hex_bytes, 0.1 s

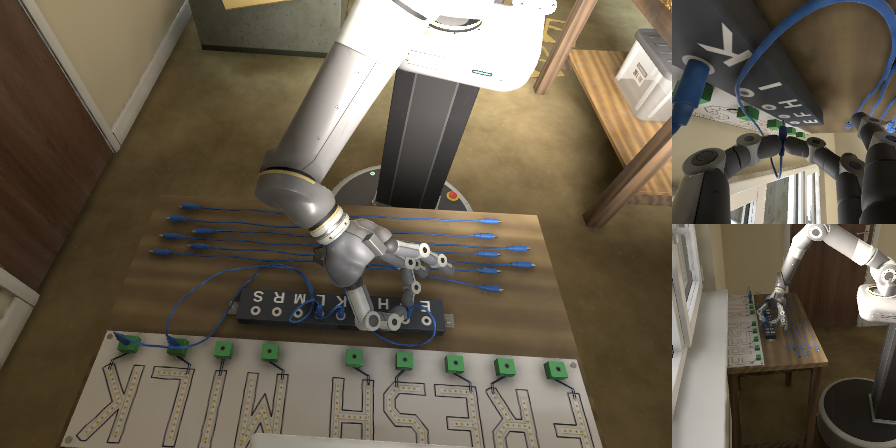R 122 586 246, 66 61 -44, 55 1 83, 2, tips 0 -15 159, 30 94 176, 0 10 162, -30 93 177. Base. Camera 645, 1 82 58, 100 -2 0

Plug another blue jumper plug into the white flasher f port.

814801802800800800FF7800800800800800800800800800800800800800800800
